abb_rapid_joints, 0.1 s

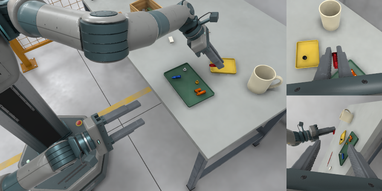R joints 37 -3 -53 97 -120 38 50, 539 330 162, 16 98 -9, 25 -13 -96, 70. L joints 104 6 110 103 -56 -61 97, 577 715 127, 53 34 -78, 63 -77 9, 14. Torso joints 706. Camera 845 144 771, -47 33 -82, 67 74 -8
T_ROB_R: MoveAbsJ [37.4,-2.6,-52.7,97.4,-120.4,38.1,50.4], vmax, fine, tool0;
T_ROB_R: g_MoveTo 70.4;
T_ROB_L: MoveAbsJ [103.6,6.1,109.9,102.8,-55.8,-60.6,96.6], vmax, fine, tool0;
T_ROB_L: g_MoveTo 13.9;
Set_torso [706.3];

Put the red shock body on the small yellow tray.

T_ROB_R: MoveAbsJ [37.5,-2.6,-52.8,97.3,-120.1,38.0,50.2], vmax, fine, tool0;
T_ROB_L: MoveAbsJ [99.0,12.3,110.1,91.4,-58.7,-52.5,106.1], vmax, fine, tool0;
T_ROB_L: g_MoveTo 0.0;
